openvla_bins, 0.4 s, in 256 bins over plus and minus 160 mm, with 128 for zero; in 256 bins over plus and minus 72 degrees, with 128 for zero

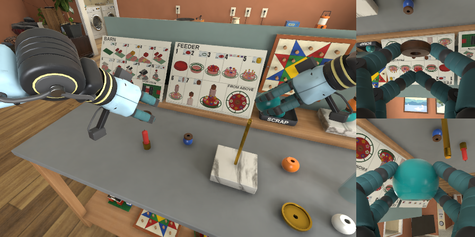R 238 -44 435, -42 27 87, -78 39 -49, 38, tips 19 -27 130, 19 28 131, -19 28 131, -19 -28 131. L -79 -25 414, 38 19 91, -85 -33 42, 29, tips 19 23 131, 19 -23 131, -19 -6 125, -19 6 125. Base. Head -11 38. Camera 503, 0 -79 -61

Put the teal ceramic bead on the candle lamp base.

113 134 123 127 123 125 54 128 128 128 128 128 128 128 128 128 128 128 128 128 128 128 128 128 128 33 128 128 128 128 128 128 128 128 128 128 128 128 128 128 128 128 128
